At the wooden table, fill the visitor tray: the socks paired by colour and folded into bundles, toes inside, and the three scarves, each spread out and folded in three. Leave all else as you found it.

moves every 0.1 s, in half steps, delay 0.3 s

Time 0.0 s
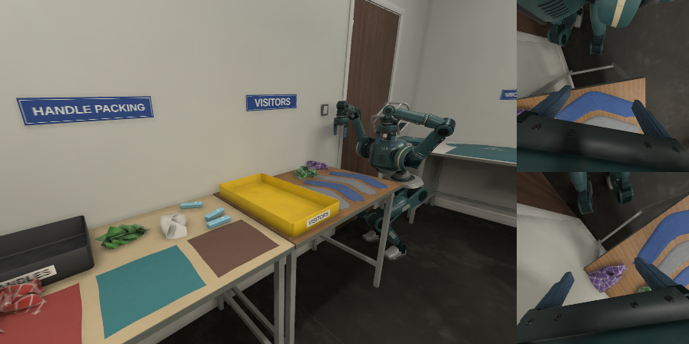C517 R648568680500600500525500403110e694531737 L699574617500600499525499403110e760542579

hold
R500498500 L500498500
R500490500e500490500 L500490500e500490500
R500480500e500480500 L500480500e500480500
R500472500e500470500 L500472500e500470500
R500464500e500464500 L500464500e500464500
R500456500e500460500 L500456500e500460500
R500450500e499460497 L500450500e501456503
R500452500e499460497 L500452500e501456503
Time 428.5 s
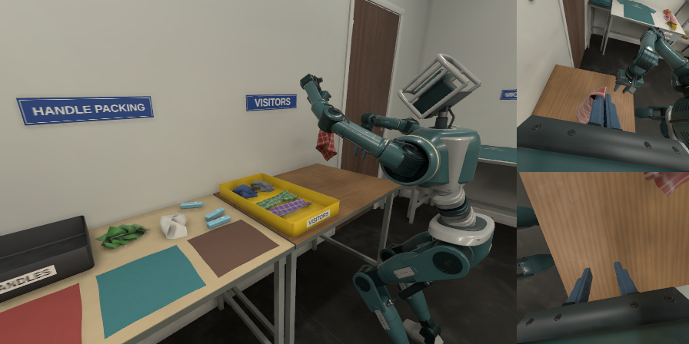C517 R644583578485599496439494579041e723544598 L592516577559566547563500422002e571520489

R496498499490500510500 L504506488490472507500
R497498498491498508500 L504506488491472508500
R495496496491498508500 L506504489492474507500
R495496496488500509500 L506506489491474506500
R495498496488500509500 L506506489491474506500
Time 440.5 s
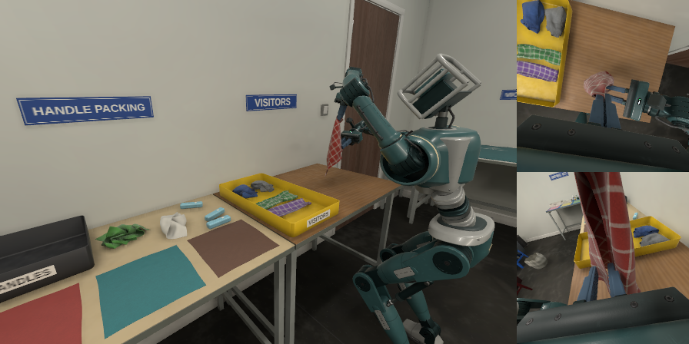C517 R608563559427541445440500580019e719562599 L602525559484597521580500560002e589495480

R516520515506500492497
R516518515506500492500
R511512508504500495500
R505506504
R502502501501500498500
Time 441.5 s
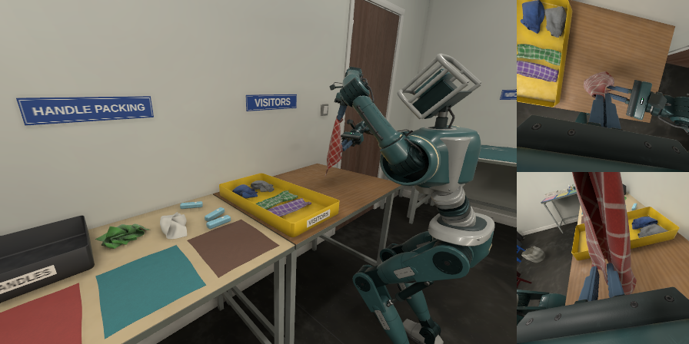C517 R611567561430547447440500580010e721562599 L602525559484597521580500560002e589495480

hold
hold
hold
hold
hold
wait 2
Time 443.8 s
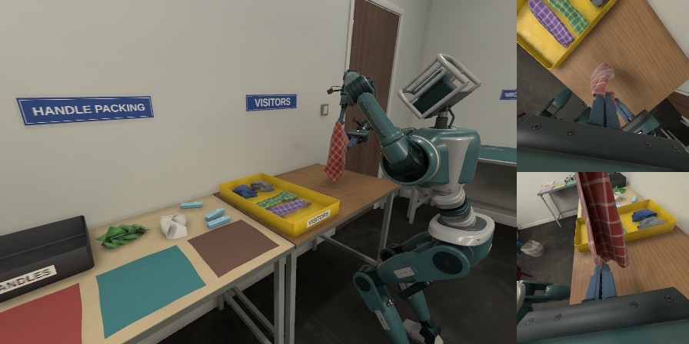C517 R622565564433554449440499580002e730558598 L602529554487599503527500596002e593492482

R525488506503500492500 L500510487499466494500
R524488505504500491500 L500510487499466494500
R525486504507500490500 L501512486499466494500
R525484504506500492500 L501512486501466496500
R524484501506500492500 L502512484501466496500
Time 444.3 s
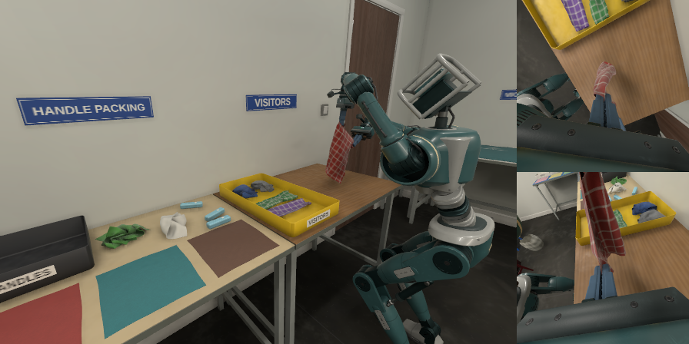C517 R629562566437561452440500580002e734555598 L603533550493600499491500600002e592492479

R523484500506500492500 L502510484501468496500
R521482498506500492500 L502510484500468497500
R521482498506498492500e507478498 L502510484500470500500
R522482497506498492500 L503510482500470500500
R521478496505500494500 L504510481501470498500
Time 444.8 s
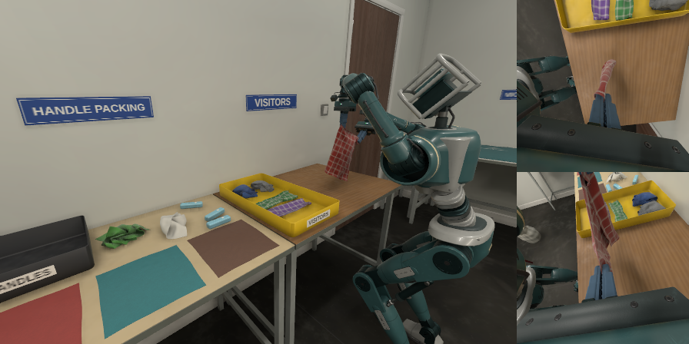C517 R636557566442568456440500580002e735550597 L603536546498600499460500592002e591491475

R522476494505500494500 L503510482501470498500e488502483
R522476494506500492500 L504510481501470498500
R522476494506500492500 L504510481500472500500
R522474491506500492500 L506510479500472500500
R522472491506500492500 L507512480500470500500
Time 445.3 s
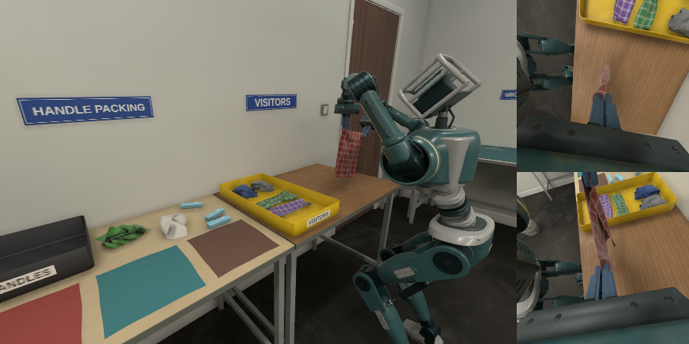C517 R641551564446574459439500579002e736544597 L605539542500600500438500578002e590490470

R519472492503500492500 L504510481499472502500
R514482495 L501506486499484502500
R507494500501500498500
hold
R500500503
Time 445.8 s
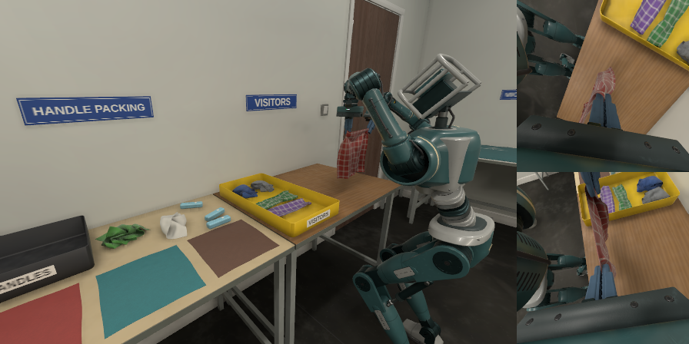C517 R645545562451579462439500579002e735539596 L608541538500600501421500561002e591488465

hold
hold
hold
hold
hold
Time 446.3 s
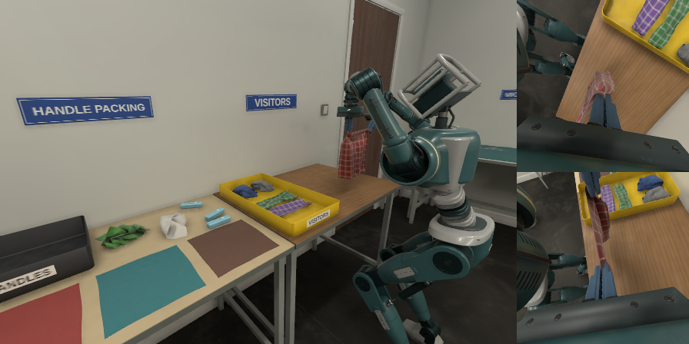C517 R645545562451579463439500579002e735539596 L607541538500600500421500561002e591488465

hold
hold
hold
hold
hold
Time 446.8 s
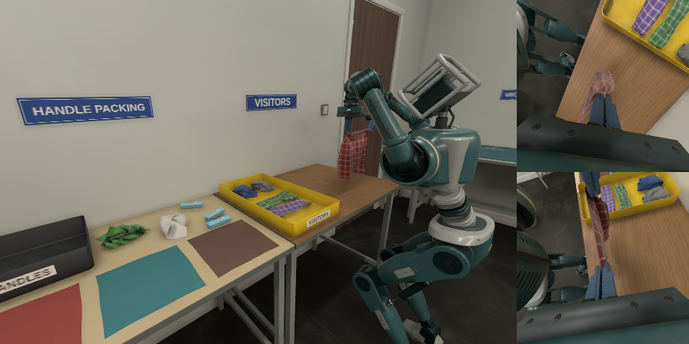C517 R645545562451579463439500579002e735539596 L607541538500600500421500561002e591488465

hold
hold
hold
hold
hold
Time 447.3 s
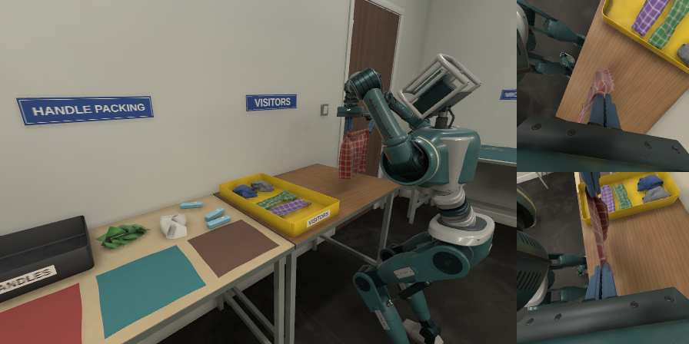C517 R645545562451579463439500579002e735539596 L607541538500600500421500561002e591488465

hold
hold
hold
hold
hold
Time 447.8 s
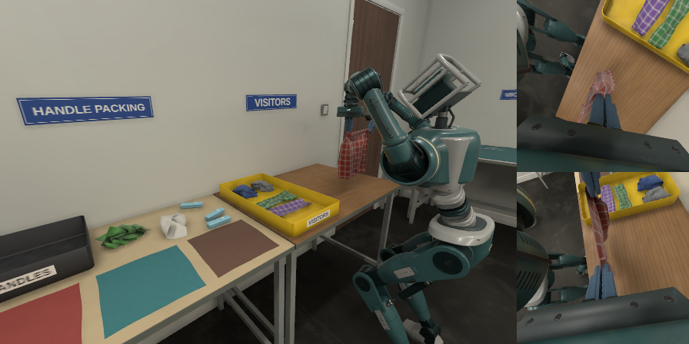C517 R645545562451579463439500579002e735539596 L607541538500600500421500561002e591488465

hold
hold
hold
hold
hold
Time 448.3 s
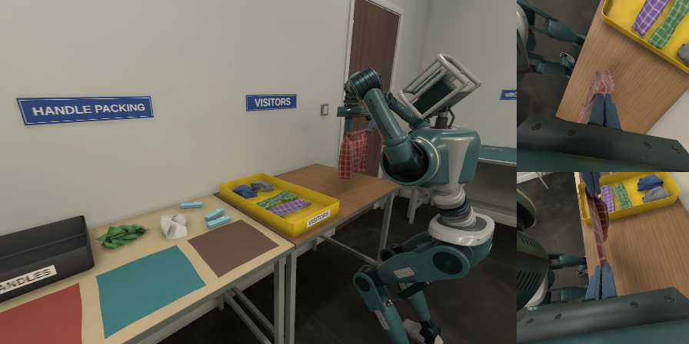C517 R645545562451579463439500579002e735539596 L607541538500600500421500561002e591488465

hold
hold
hold
hold
hold
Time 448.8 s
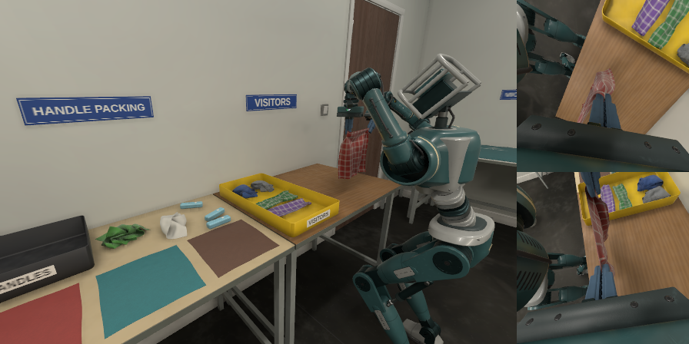C517 R645545562451579463439500579002e735539596 L607541538500600500421500561002e591488465

hold
hold
hold
hold
R484500528503502500500 L482502521
